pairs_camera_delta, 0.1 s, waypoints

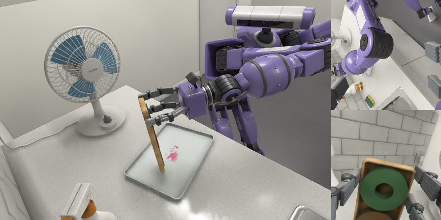R -50 7 616, -95 29 -10, -24 -51 83, 85. L 624 -251 575, -56 55 62, 83 39 40, 128. Camera 618, -10 -81 -58

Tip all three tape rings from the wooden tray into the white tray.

R: position x=+7 y=+0 z=+2 rotation rx=-0.1 ry=-4.6 rz=+1.8 grip=-12 | L: position x=+0 y=+0 z=+0 rotation rx=-0.1 ry=+0.0 rz=+0.0
